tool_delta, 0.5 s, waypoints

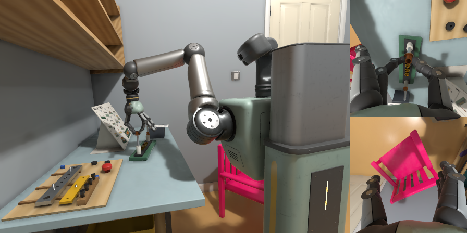R 627 204 1188, 0 100 0, -96 0 -27, 126, tips 0 -75 145, 23 74 147, 0 74 147, -23 74 147. L -200 192 846, 4 100 -2, -100 4 6, 11, tips 0 15 145, 23 -91 139, 0 -13 147, -23 -86 140. Base. Camera 338, -1 15 99, 100 6 0

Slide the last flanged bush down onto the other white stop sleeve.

R500500500500500500500 L500500506500500500489t500496499i500497498m500508497r500500500
